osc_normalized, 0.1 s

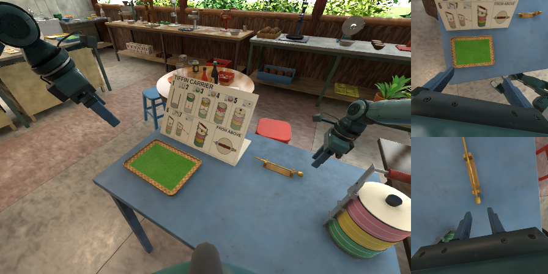R 539 -392 927, 3 23 -97, 86 -50 -9, 36. L 501 255 1152, 23 -31 -92, -77 -64 1, 109. Base. Head 0 40. Camera 114 0 1390, 77 0 -64, 0 -100 0

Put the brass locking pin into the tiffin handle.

[-0.002, 0.019, -0.056, 0.000, -0.001, 0.007, 0.35, 0.000, 0.000, 0.000, 0.000, 0.000, 0.000, -0.99, 0.000, 0.000, 0.000, 0.000, 0.000]
